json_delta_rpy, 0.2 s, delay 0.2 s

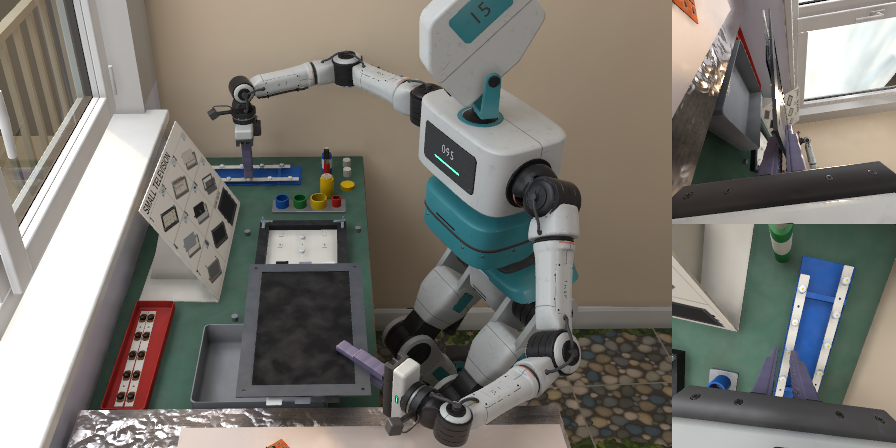R 420 -597 789, 0 1 -100, -38 -92 -1, 22. L 546 279 897, 34 -94 0, 0 0 100, 7. Base. Camera 1020 1228 1949, -35 -73 -58, -90 44 -1

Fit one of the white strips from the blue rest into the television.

{"right": {"position": {"x": -0.4, "y": 0.1, "z": -0.5}}, "left": {"grip": 0.00}}
